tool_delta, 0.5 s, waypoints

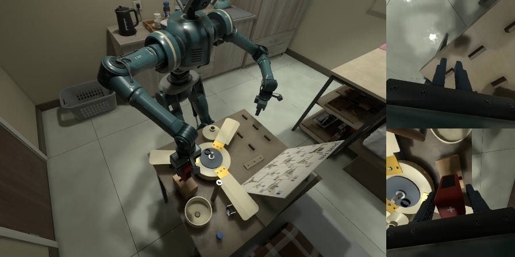R -6 657 336, 0 100 -2, -80 -1 -60, 60. L 435 774 790, 1 100 1, -39 1 -92, 18. Base. Camera 1607, 3 77 64, 100 -4 0

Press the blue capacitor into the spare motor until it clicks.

R499501298500499501500 L500500500500500500500 B500500500
